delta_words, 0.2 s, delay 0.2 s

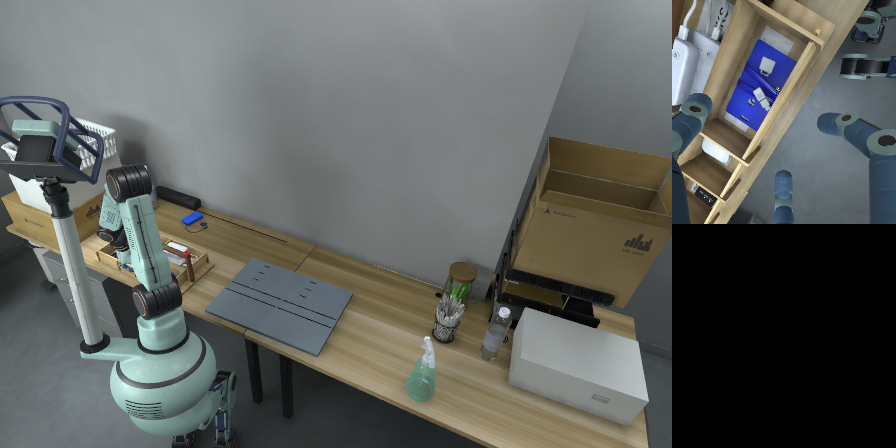R -728 1195 1263, 13 97 23, -43 26 -86, 91, tips 0 -77 147, 36 21 147, -36 20 147. Base. Camera 1329, 2 60 80, 100 -4 0

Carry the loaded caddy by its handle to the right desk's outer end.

R left 1 up 2 near 3 tipaway 0 close 1t500500500i500500500m500500500
